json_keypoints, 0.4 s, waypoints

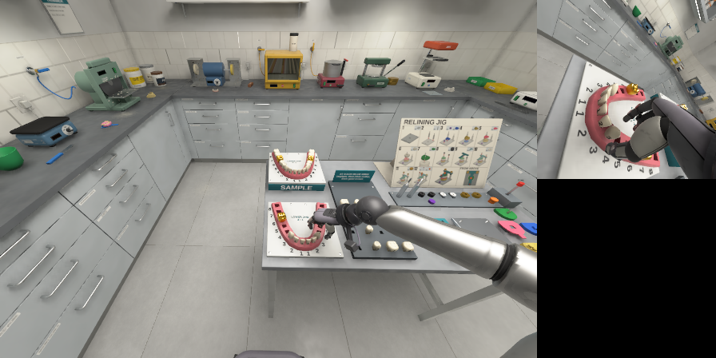R 455 -159 47, 0 0 -100, 61 79 0, 28, tips 13 12 105, 13 67 105, 6 37 58, -8 35 51. Base. Camera 134 -1 567, 74 1 -67, 2 -100 0
{"arm": {"points": [455.5, -158.5, 167.0, 440.6, -177.5, 47.1, 470.0, -139.8, 47.0], "thumb": [12.9, 11.6, 104.8], "index": [12.5, 66.7, 105.3], "middle": [5.6, 37.4, 57.6], "ring": [-8.3, 34.6, 51.3]}, "base": [0.0, 0.0, 0.000]}

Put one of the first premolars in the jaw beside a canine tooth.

{"arm": {"points": [469.9, -254.3, 185.2, 448.1, -264.9, 65.3, 491.4, -243.3, 65.2], "thumb": [13.0, 10.7, 104.7], "index": [12.5, 67.5, 105.0], "middle": [5.6, 36.4, 61.6], "ring": [-8.3, 33.6, 55.3]}}
